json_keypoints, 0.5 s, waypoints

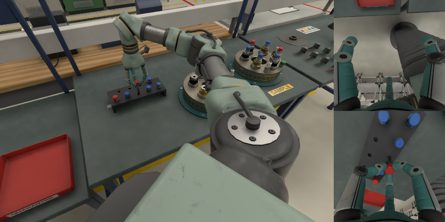R 533 -447 123, 0 0 -100, -88 47 0, 16, tips 0 -15 145, 14 8 146, -14 9 146. L 356 127 364, 0 0 -100, 0 -100 0, 142, tips 0 82 147, 71 -41 147, -71 -41 147. Base. Head -53 49. Camera 73 -64 583, 39 -53 -75, -80 -60 0
{"right": {"points": [533.2, -446.7, 243.1, 548.9, -455.0, 123.1, 517.3, -438.3, 123.1], "thumb": [0.0, -15.1, 145.5], "index": [14.0, 8.0, 145.7], "middle": [-13.7, 8.8, 145.8]}, "left": {"points": [355.9, 126.5, 484.4, 355.7, 45.6, 364.3, 355.4, 207.7, 364.5], "thumb": [0.0, 82.0, 146.6], "index": [71.1, -41.0, 146.5], "middle": [-71.1, -41.0, 146.5]}, "base": [0.0, 0.0, 0.000], "head": [-0.925, 0.849]}

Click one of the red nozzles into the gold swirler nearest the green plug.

{"right": {"points": [479.8, -493.4, 345.9, 501.0, -504.2, 225.9, 458.6, -482.4, 225.9], "thumb": [0.0, 15.1, 125.3], "index": [-22.0, -12.9, 113.7], "middle": [22.1, -12.6, 112.8]}, "left": {"points": [355.9, 126.4, 484.4, 355.8, 45.5, 364.2, 355.5, 207.6, 364.5]}, "base": [0.0, -0.1, 0.000]}
